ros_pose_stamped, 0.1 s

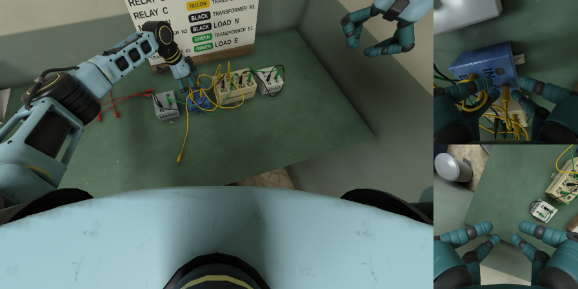R 460 -334 324, 0 0 -100, 68 73 0, 33, tips 19 -24 109, 19 24 109, -19 17 131, -19 -17 131. L 588 94 67, 0 -35 -94, 100 4 -1, 32, tips 19 24 109, 19 -24 109, -19 -17 131, -19 17 130. Base. Head 0 68. Camera 112 -1 593, 38 0 -93, 0 -100 0
right_pose: {position: {x: 0.4596, y: -0.3336, z: 0.3242}, orientation: {x: -0.366, y: -0.931, z: 0.001, w: 0.000}}
right_gripper: {position: 0.0325}
right_thumb: {thumb_x: 0.0186, thumb_y: -0.0243, thumb_z: 0.1089}
right_index: {index_x: 0.0186, index_y: 0.0244, index_z: 0.1093}
right_middle: {middle_x: -0.0186, middle_y: 0.0167, middle_z: 0.1312}
right_ring: {ring_x: -0.0186, ring_y: -0.0168, ring_z: 0.1311}
left_pose: {position: {x: 0.5882, y: 0.0940, z: 0.0669}, orientation: {x: 0.683, y: 0.709, z: -0.127, w: 0.124}}
left_gripper: {position: 0.0320}
left_thumb: {thumb_x: 0.0186, thumb_y: 0.0239, thumb_z: 0.1094}
left_index: {index_x: 0.0186, index_y: -0.0242, index_z: 0.1092}
left_middle: {middle_x: -0.0186, middle_y: -0.0174, middle_z: 0.1306}
left_ring: {ring_x: -0.0186, ring_y: 0.0173, ring_z: 0.1305}
base: {forward: 0.0000, left: 0.0000, turn_left: 0.000}
head: {pan: 0.001, tilt: 1.180}

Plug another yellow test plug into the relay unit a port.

right_pose: {position: {x: 0.4596, y: -0.3335, z: 0.3241}, orientation: {x: -0.366, y: -0.931, z: 0.001, w: 0.000}}
right_index: {index_x: 0.0186, index_y: 0.0245, index_z: 0.1094}
right_middle: {middle_x: -0.0186, middle_y: 0.0171, middle_z: 0.1312}
right_ring: {ring_x: -0.0186, ring_y: -0.0167, ring_z: 0.1312}
left_pose: {position: {x: 0.5887, y: 0.0942, z: 0.0681}, orientation: {x: 0.683, y: 0.709, z: -0.127, w: 0.124}}
left_gripper: {position: 0.0319}
left_thumb: {thumb_x: 0.0186, thumb_y: 0.0240, thumb_z: 0.1095}
left_index: {index_x: 0.0186, index_y: -0.0244, index_z: 0.1093}
left_middle: {middle_x: -0.0186, middle_y: -0.0171, middle_z: 0.1311}
left_ring: {ring_x: -0.0186, ring_y: 0.0170, ring_z: 0.1301}
base: {forward: 0.0000, left: 0.0001, turn_left: 0.000}
head: {pan: 0.000, tilt: 1.180}
